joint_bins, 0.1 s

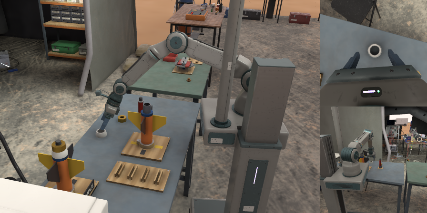R joints -73 67 16 73 -16 18 -9, 126 713 836, -8 43 -90, 99 17 -1, 85. Torso joints 598. Base. Camera -1269 368 1685, 88 3 -47, 5 -100 3

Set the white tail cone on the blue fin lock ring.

128 130 128 126 128 128 127 197 128 128 128 128
